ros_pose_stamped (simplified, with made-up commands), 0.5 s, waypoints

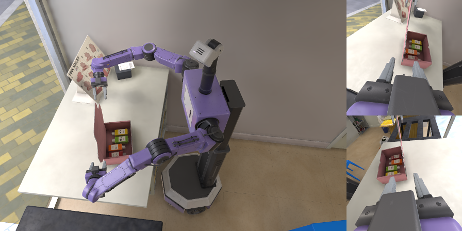R 623 -234 206, 1 87 -50, 100 -1 0, 50. L 629 224 204, -1 -86 -50, -100 2 0, 50. Base. Camera 409 857 1394, -14 -60 -79, -98 17 5
right_pose: {position: {x: 0.6232, y: -0.2344, z: 0.2064}, orientation: {x: -0.617, y: -0.608, z: -0.356, w: 0.351}}
right_gripper: {position: 0.0500}
left_pose: {position: {x: 0.6295, y: 0.2238, z: 0.2045}, orientation: {x: 0.609, y: -0.617, z: 0.349, w: 0.357}}
left_gripper: {position: 0.0496}
base: {forward: 0.0000, left: 0.0000, turn_left: 0.000}

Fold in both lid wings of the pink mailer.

right_pose: {position: {x: 0.6248, y: -0.1946, z: 0.1832}, orientation: {x: -0.614, y: -0.610, z: -0.353, w: 0.355}}
right_gripper: {position: 0.0484}
left_pose: {position: {x: 0.6290, y: 0.1835, z: 0.1812}, orientation: {x: 0.612, y: -0.614, z: 0.349, w: 0.355}}
left_gripper: {position: 0.0479}
